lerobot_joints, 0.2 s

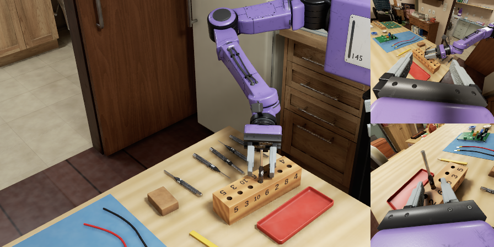R joints 85 48 74 112 -2 35 74, 590 -47 84, 74 54 -40, 59 -81 0, 43. L joints 141 93 41 138 -48 -25 148, 449 147 253, 51 -83 -24, -86 -52 -2, 94. Torso joints 733. Camera 1359 524 862, -56 -62 -55, -71 70 -6
{"right_j1.pos": 84.5, "right_j2.pos": 47.6, "right_j3.pos": 74.2, "right_j4.pos": 112.5, "right_j5.pos": -2.3, "right_j6.pos": 34.7, "right_j7.pos": 74.2, "right_grip.pos": 45, "left_j1.pos": 141.3, "left_j2.pos": 93.4, "left_j3.pos": 40.7, "left_j4.pos": 137.8, "left_j5.pos": -48.0, "left_j6.pos": -25.0, "left_j7.pos": 147.7, "left_grip.pos": 100, "t1.pos": 733.2}

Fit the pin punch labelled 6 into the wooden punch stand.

{"right_j1.pos": 85.1, "right_j2.pos": 48.9, "right_j3.pos": 73.9, "right_j4.pos": 114.0, "right_j5.pos": -2.0, "right_j6.pos": 35.0, "right_j7.pos": 73.8, "right_grip.pos": 45, "left_j1.pos": 141.3, "left_j2.pos": 93.4, "left_j3.pos": 40.7, "left_j4.pos": 137.8, "left_j5.pos": -48.1, "left_j6.pos": -25.0, "left_j7.pos": 147.7, "left_grip.pos": 100, "t1.pos": 733.3}
